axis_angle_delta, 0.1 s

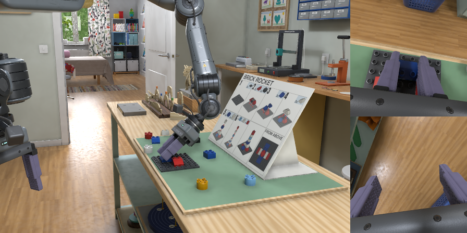R 532 -311 933, 7 10 -99, 22 -97 -8, 94. L 378 220 846, -33 -67 -67, -89 45 -1, 30. Base. Camera 1183 -525 1235, -69 68 -23, 70 71 0

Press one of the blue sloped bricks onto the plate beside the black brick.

right position: 0.0 0.0 0.0
left position: 0.0 0.0 -0.3; rotation: -0.11 -0.98 -0.17 0.1; gripper: 0.0
base: 0.0 0.0 0.0
